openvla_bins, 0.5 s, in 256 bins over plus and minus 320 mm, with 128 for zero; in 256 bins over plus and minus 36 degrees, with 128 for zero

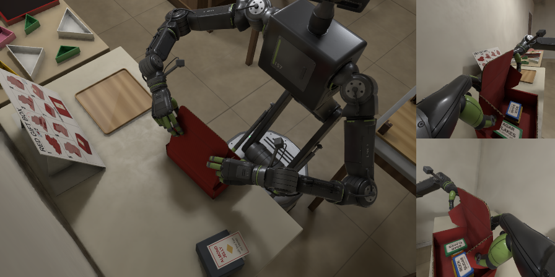R -93 -42 1176, 47 72 52, -8 61 -79, 55, tips 15 12 124, 24 82 126, 6 82 125, -10 40 66, -22 39 60. L 45 78 1109, -39 -4 92, 91 14 39, 56, tips 15 -11 125, 24 -83 125, 6 -82 125, -10 -40 66, -21 -39 60. Base. Camera 1171, 5 -52 -85

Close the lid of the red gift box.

135 128 142 104 102 141 144 128 128 128 128 128 128 128 128 128 128 128 128 128 128 128 135 128 143 99 109 142 140 128 127 128 128 129 128 128 128 128 128 128 128 128 128 128 128 128 128
